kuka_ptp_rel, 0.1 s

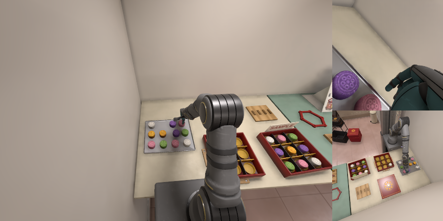R joints 0 33 -1 111 -40 -2 40, 546 6 62, 0 0 -100, 100 -1 0, 32, tips 13 9 105, 13 69 105, 5 37 62. Torso joints 581. Base. Head -5 48. Camera 19 152 732, 67 -5 -74, -8 -100 0

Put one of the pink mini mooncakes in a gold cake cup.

PTP_REL {A1 -0.09, A2 -0.07, A3 -0.12, A4 0.14, A5 0.04, A6 -0.09, A7 -0.01}
GRIP(31.8)
